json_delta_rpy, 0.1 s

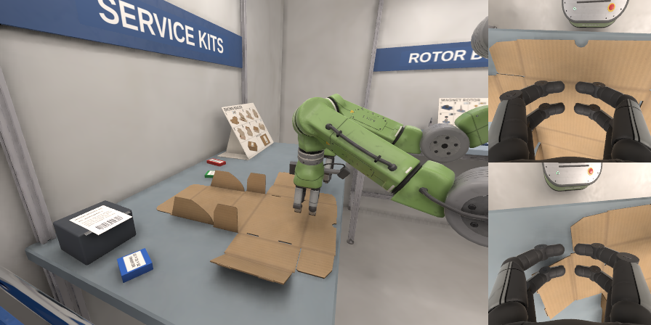R 447 -205 898, 3 20 -98, 7 98 20, 13, tips 19 -14 130, 18 14 131, -18 15 131, -18 -15 131. L 465 -10 900, 1 -21 -98, -2 98 -21, 14, tips 18 15 131, 18 -15 131, -18 -14 131, -18 15 131. Base. Camera 400 555 1207, 39 -87 -31, -92 -40 -2

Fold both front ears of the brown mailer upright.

{"right": {"position": {"x": -2.3, "y": 3.3, "z": -8.1}, "rotation": {"roll": 0.3, "pitch": 0.0, "yaw": -0.9}}, "left": {"position": {"x": -5.4, "y": 21.7, "z": 1.0}}}
